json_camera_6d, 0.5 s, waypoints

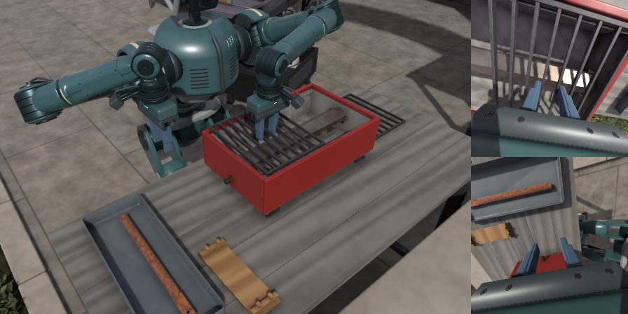R -175 -37 973, 2 78 62, -61 -48 63, 42. L 82 -68 1104, -2 76 65, -79 39 -47, 33. Base. Camera 799, -2 -78 -62
{"right": {"position": [-0.175, -0.037, 0.973], "rotation": [-0.790, 0.397, -0.467, -0.612, -0.482, 0.627], "gripper": 0.042}, "left": {"position": [0.082, -0.068, 1.104], "rotation": [0.614, 0.524, -0.590, -0.789, 0.391, -0.474], "gripper": 0.033}, "base": [0.000, 0.000, 0.000]}

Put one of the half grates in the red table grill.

{"right": {"position": [-0.175, -0.037, 0.973], "rotation": [-0.790, 0.397, -0.467, -0.612, -0.481, 0.627], "gripper": 0.042}, "left": {"position": [0.082, -0.059, 1.105], "rotation": [0.614, 0.497, -0.613, -0.789, 0.396, -0.470], "gripper": 0.000}, "base": [0.000, 0.000, 0.000]}
